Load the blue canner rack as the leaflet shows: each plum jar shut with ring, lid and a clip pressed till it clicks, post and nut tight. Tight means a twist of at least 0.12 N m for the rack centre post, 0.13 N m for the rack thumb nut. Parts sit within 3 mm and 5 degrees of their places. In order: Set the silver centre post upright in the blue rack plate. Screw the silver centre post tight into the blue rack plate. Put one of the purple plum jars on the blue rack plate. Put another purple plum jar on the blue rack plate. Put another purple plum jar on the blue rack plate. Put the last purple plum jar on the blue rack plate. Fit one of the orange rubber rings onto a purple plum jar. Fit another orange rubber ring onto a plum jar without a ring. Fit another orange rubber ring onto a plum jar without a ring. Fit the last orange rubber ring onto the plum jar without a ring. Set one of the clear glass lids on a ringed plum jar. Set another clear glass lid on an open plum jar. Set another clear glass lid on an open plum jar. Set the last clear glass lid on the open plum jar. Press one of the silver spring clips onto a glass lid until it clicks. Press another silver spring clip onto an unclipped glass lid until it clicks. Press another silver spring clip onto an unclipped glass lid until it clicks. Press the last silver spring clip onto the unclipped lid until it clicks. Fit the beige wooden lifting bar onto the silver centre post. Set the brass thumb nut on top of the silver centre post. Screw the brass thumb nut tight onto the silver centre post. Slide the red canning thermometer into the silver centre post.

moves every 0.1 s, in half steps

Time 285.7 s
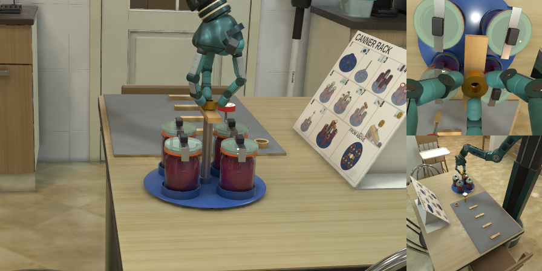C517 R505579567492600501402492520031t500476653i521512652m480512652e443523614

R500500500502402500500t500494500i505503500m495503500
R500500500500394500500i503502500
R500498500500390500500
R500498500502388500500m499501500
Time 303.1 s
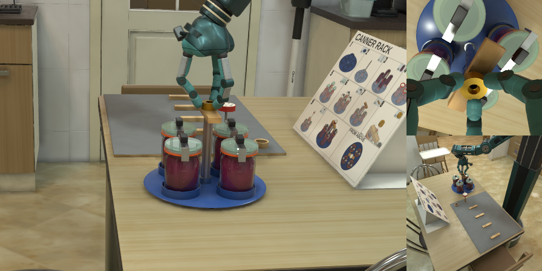C517 R505581567508600500600492506026t500478652i518510652m481511651e465505605

R500498500502606500500t500515493i483490490m516490491
R500498500500606500500t500516492i481489489m518490490
R500498500500606500500
R500498500500606500500t500516493i482490490
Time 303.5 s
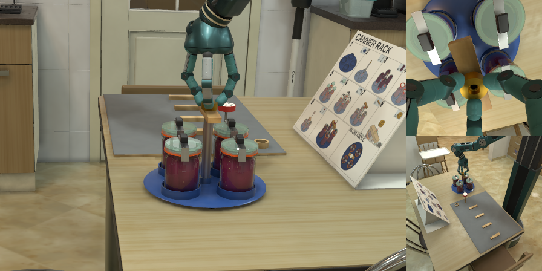C517 R505581567505600494574492434025t500479652i518510651m482511651e467498598

R500498500500606498500i481489490
R500498500500604498500
R500498500502604498500
R500500500502606498500
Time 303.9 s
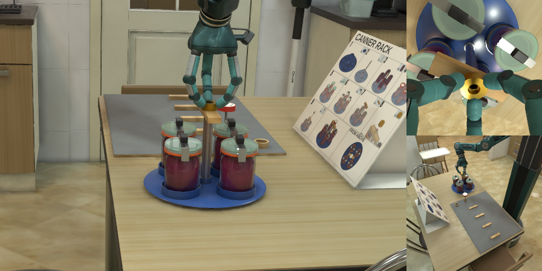C517 R505581567500600492506492401025t500479652i518510652m482511651e459505598

R500500500500606498500i482490490m517490491
R500498500500604500500
R500498500500604500500t500515493i483491490m516491491
R500500500500606498500
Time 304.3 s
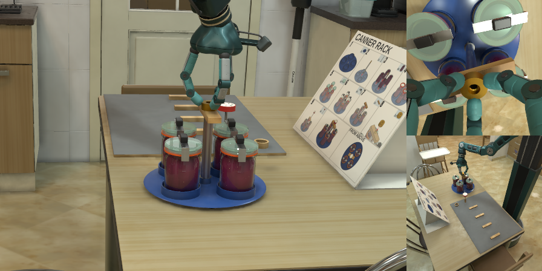C517 R505581567494600494434492425025t500479652i518510652m482511651e450515604

R498500500500606498500t500514494i484491491m515491492
R498498500500606500500
R500498500500604500500
R500500500498594500500
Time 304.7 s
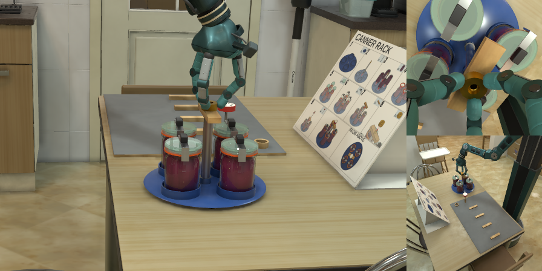C517 R505581567492600500401492494025t500479652i518510652m482511651e444522611

R500500502498582500500
R500498500498562500500
R500498500500542500500i484491492
R500498500500522500500i484492492
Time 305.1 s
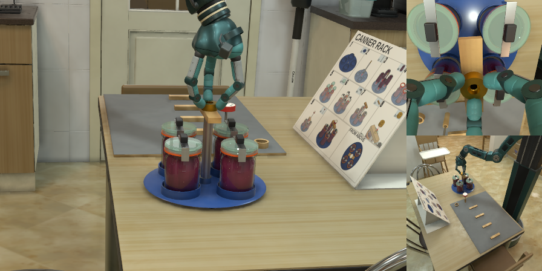C517 R505581567493600503409492541025t500479652i518510652m482511651e443524615

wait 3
Rt500513494i485492492m514492493
R500498502
hold
hold
R500498502500502500500t500507497i492496496m507496497
